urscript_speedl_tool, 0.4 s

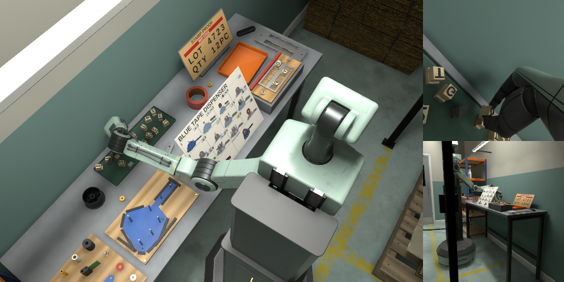R -398 1381 828, 27 89 37, -73 -6 68, 7, tips 20 37 149, 21 73 150, 8 53 83, -13 49 73. Base. Camera 2296, -2 87 50, 100 2 0

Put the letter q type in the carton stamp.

speedl(in_tool([-0.199, -0.026, -0.175, 0.00, 0.00, 0.00]), a=5)
rq_move(255)
set_thumb([0.000, 0.000, 0.000])
set_index([0.000, 0.000, 0.000])
set_middle([0.000, 0.000, -0.011])
set_ring([0.000, 0.003, -0.011])
set_base([0.000, 0.000, 0.000])
